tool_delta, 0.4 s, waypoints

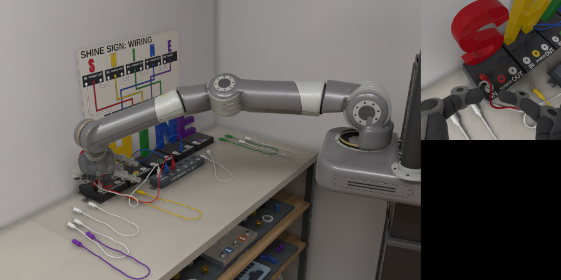R -372 720 1353, -14 80 58, 97 -2 25, 23, tips 0 -24 157, 30 125 157, 0 22 160, -30 125 157. Base. Camera 804, 0 40 92, 100 1 0

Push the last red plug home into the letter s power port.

R500500500499499501488t500505500i500500500m500493500r500500500 B500500499
